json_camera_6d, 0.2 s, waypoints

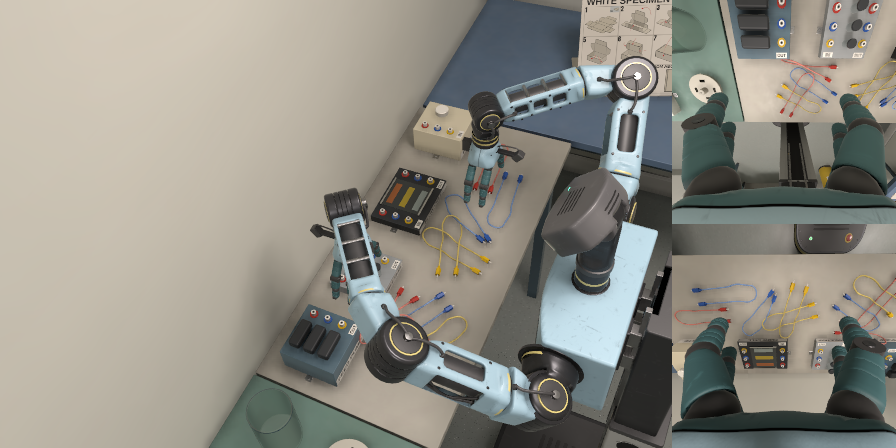R 355 -105 1745, 14 62 77, -46 73 -51, 112, tips 19 -66 131, 19 66 131, -19 66 131, -19 -66 131. L 46 105 1578, 14 62 77, 46 -73 51, 112, tips 19 66 131, 19 -66 131, -19 -66 131, -19 66 131. Base. Camera 1615, -13 -62 -77
{"right": {"position": [0.355, -0.105, 1.745], "rotation": [0.878, 0.281, -0.387, -0.457, 0.730, -0.508], "gripper": 0.112, "thumb": [0.019, -0.066, 0.131], "index": [0.019, 0.066, 0.131], "middle": [-0.019, 0.066, 0.131], "ring": [-0.019, -0.066, 0.131]}, "left": {"position": [0.046, 0.105, 1.578], "rotation": [-0.878, -0.281, 0.386, 0.457, -0.730, 0.508], "gripper": 0.112, "thumb": [0.019, 0.066, 0.131], "index": [0.019, -0.066, 0.131], "middle": [-0.019, -0.066, 0.131], "ring": [-0.019, 0.066, 0.131]}, "base": [0.000, 0.000, 0.000]}

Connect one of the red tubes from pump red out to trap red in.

{"right": {"position": [0.361, -0.106, 1.745], "rotation": [0.879, 0.284, -0.383, -0.458, 0.727, -0.512], "gripper": 0.112, "thumb": [0.019, -0.066, 0.131], "index": [0.019, 0.066, 0.131], "middle": [-0.019, 0.066, 0.131], "ring": [-0.019, -0.066, 0.131]}, "left": {"position": [0.051, 0.102, 1.576], "rotation": [-0.879, -0.284, 0.383, 0.458, -0.727, 0.511], "gripper": 0.112, "thumb": [0.019, 0.066, 0.131], "index": [0.019, -0.066, 0.131], "middle": [-0.019, -0.066, 0.131], "ring": [-0.019, 0.066, 0.131]}, "base": [-0.001, -0.001, -0.001]}
